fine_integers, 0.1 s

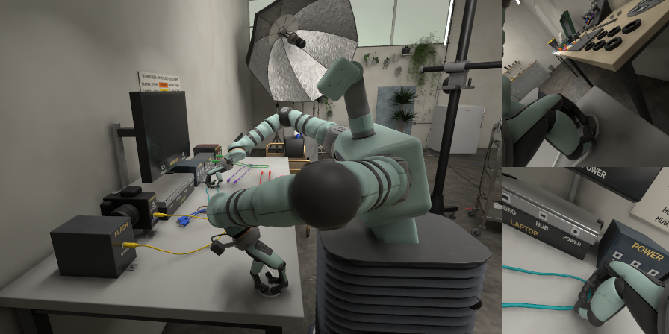R 650 -298 -2, 6 33 -94, 98 -17 0, 0, tips 16 33 90, 16 45 91, 6 36 61. L 365 331 -3, 1 13 -99, 100 -8 0, 0, tips 15 -32 90, 16 -47 91, 5 -36 63. Base. Camera 341 824 423, 11 -96 -27, -99 -11 -2
64962,-29839,-219,-22188,-18608,-3830,0,1563,3292,9003,1601,4526,9123,560,3638,6112,36521,33108,-292,-22406,-20633,-1509,0,1462,-3244,9013,1557,-4708,9142,496,-3632,6260,0,0,0

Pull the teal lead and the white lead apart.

64997,-30210,-325,-22183,-18610,-3830,50,1449,3352,9040,1589,4581,9150,560,3642,6127,36526,33130,-414,-22426,-20619,-1510,40,1455,-3176,9033,1540,-4798,9191,537,-3631,6241,-1,14,2
